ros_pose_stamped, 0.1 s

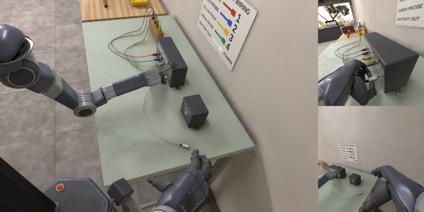R 519 -85 350, -8 69 -72, 89 38 27, 96, tips 15 -12 123, 21 106 124, 4 106 125, -13 107 122, -28 104 102. L 551 524 36, 44 21 -87, 26 -96 -10, 2, tips 18 -34 106, 19 -58 108, 7 -44 65, -10 -42 57, -22 -42 52. Base. Camera 446 -270 800, 7 63 -78, 100 -3 7
right_pose: {position: {x: 0.5192, y: -0.0845, z: 0.3496}, orientation: {x: -0.470, y: -0.799, z: -0.301, w: 0.224}}
right_gripper: {position: 0.0960}
right_thumb: {thumb_x: 0.0149, thumb_y: -0.0120, thumb_z: 0.1231}
right_index: {index_x: 0.0211, index_y: 0.1056, index_z: 0.1242}
right_middle: {middle_x: 0.0039, middle_y: 0.1063, middle_z: 0.1253}
right_ring: {ring_x: -0.0126, ring_y: 0.1067, ring_z: 0.1216}
right_little: {little_x: -0.0281, little_y: 0.1043, little_z: 0.1022}
left_pose: {position: {x: 0.5512, y: 0.5237, z: 0.0355}, orientation: {x: -0.960, y: -0.117, z: -0.240, w: 0.082}}
left_gripper: {position: 0.0022}
left_thumb: {thumb_x: 0.0180, thumb_y: -0.0336, thumb_z: 0.1060}
left_index: {index_x: 0.0186, index_y: -0.0577, index_z: 0.1079}
left_middle: {middle_x: 0.0066, middle_y: -0.0440, middle_z: 0.0652}
left_ring: {ring_x: -0.0099, ring_y: -0.0420, ring_z: 0.0575}
left_little: {little_x: -0.0219, little_y: -0.0415, little_z: 0.0520}
base: {forward: 0.0000, left: 0.0000, turn_left: 0.000}

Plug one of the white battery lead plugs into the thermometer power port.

right_pose: {position: {x: 0.5198, y: -0.0846, z: 0.3493}, orientation: {x: -0.469, y: -0.799, z: -0.301, w: 0.224}}
left_pose: {position: {x: 0.5541, y: 0.5238, z: 0.0357}, orientation: {x: -0.960, y: -0.116, z: -0.241, w: 0.082}}
left_gripper: {position: 0.0000}
left_thumb: {thumb_x: 0.0171, thumb_y: -0.0346, thumb_z: 0.1050}
left_index: {index_x: 0.0193, index_y: -0.0536, index_z: 0.1059}
left_middle: {middle_x: 0.0066, middle_y: -0.0440, middle_z: 0.0653}
left_ring: {ring_x: -0.0099, ring_y: -0.0419, ring_z: 0.0574}
left_little: {little_x: -0.0210, little_y: -0.0417, little_z: 0.0519}
